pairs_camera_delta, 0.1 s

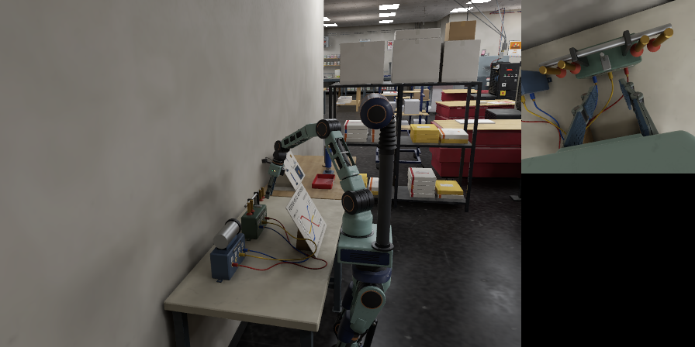R 48 110 2242, -24 91 34, 28 -27 92, 51. Base. Camera 1819, -4 -96 -27

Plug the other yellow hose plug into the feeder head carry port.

position x=+5 y=-44 z=-21 rotation rx=+1.8 ry=-2.2 rz=+7.5 grip=+18 | base forward=+0 left=+0 turn_left=+0.0
